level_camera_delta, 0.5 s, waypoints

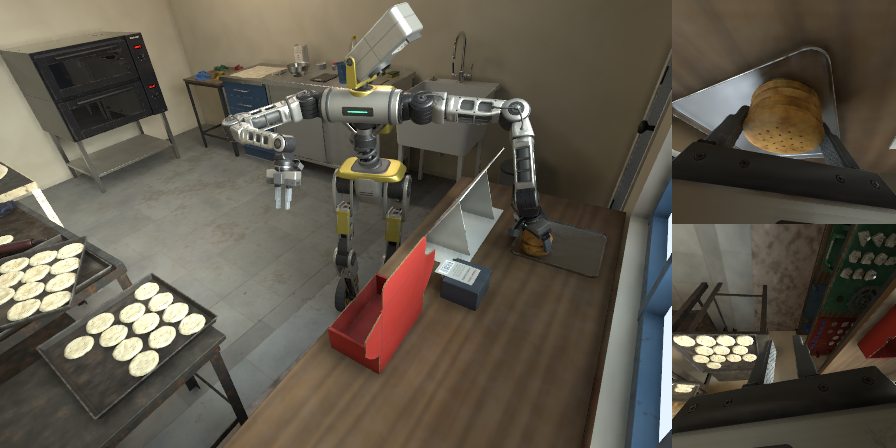R -243 665 1081, -14 91 -40, 95 1 -32, 25. L 616 828 998, 40 91 13, -31 0 95, 91. Base. Camera 865, -5 57 82, 100 9 0

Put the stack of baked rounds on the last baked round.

R500500500 L500504501500499500514 B500500500
